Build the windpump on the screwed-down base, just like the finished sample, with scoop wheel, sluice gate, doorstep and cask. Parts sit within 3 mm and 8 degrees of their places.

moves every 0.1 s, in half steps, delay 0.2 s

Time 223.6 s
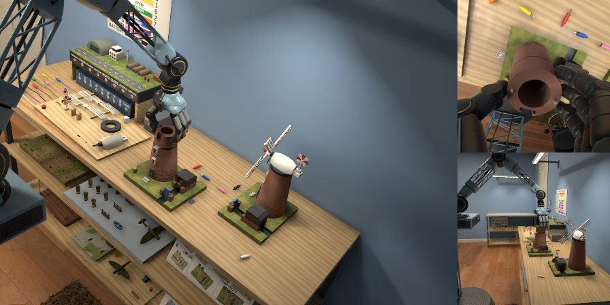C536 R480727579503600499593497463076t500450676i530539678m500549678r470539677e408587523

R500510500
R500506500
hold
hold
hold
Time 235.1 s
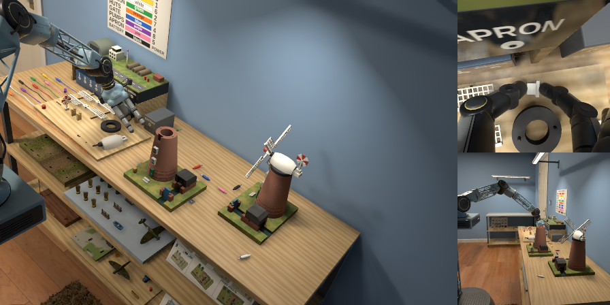C536 R426768658538591518562490422015t500479675i530623659m500517677r470622659e353643562

Rt500523490i500492506m500466482r500492506
Rt500521491i500492505m500468484r500492505
Rt500519492i500492505m500470485r500492505
Ri500492505m500471486r500492505
Rt500518493i500492505m500472487r500492505
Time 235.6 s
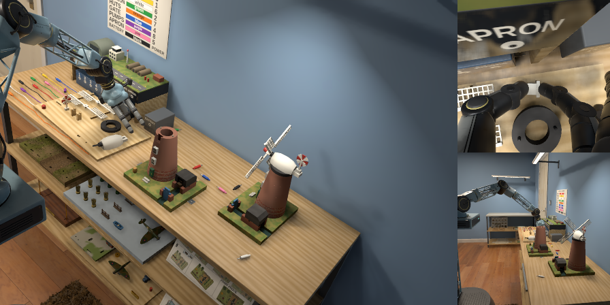C536 R426768658538591518562490422013t500480675i530610668m500516677r470610668e353643562

R500498500i500492505r500492505
R500494500t500517493i500493503m500473487r500492504
R500486500i500496502m500473488
R502478499i500497501m500474488
R502472499i500497501r500497501
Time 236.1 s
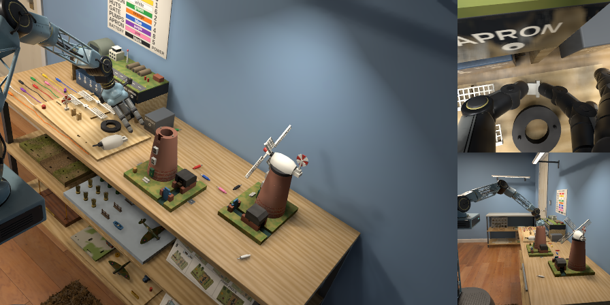C536 R426767658538591518562490422013t500480675i530598675m500516677r470598675e353642562

R499470498
R500476500
R500482500
R500492500
R500498500
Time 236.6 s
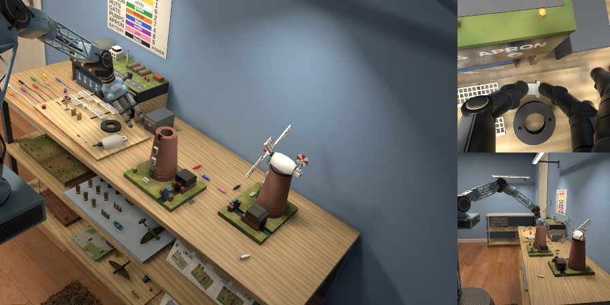C536 R426761658538591518562490422013t500480675i530595676m500516677r470594676e353638560

hold
hold
R497498497500494500500t500516494m500475489
R492494494500488500500
R485490488500480500500
R478488485500472500500
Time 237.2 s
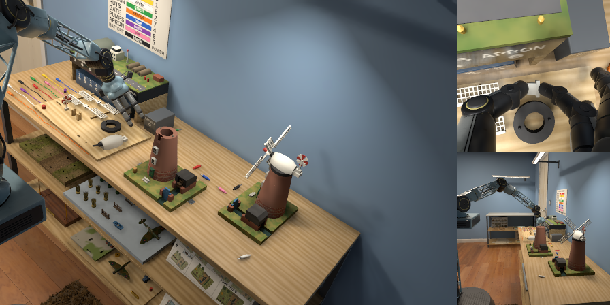C536 R425760658537591519563490423013t500480675i530595676m500516677r470594676e353637560

R469484479501460502500
R464480475501452502500m500476489
R460480470501446502500
R453486468501444504500t500515494
R452490466499442504500
